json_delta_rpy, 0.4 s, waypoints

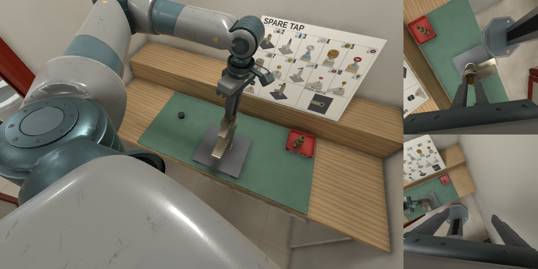R 463 -182 776, 4 -13 -99, -22 -97 12, 128. L 472 269 236, 0 0 -100, -100 -5 0, 18. Base. Head 44 56. Camera 106 51 718, 40 39 -83, 70 -72 0

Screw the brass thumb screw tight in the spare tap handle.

{"right": {"position": {"x": 0.2, "y": 0.1, "z": 0.0}}, "left": {"position": {"x": 0.2, "y": 0.1, "z": -0.1}, "rotation": {"roll": -0.1, "pitch": 0.0, "yaw": -22.3}, "grip": 0.00}, "head": {"pan": -0.1, "tilt": 0.0}}
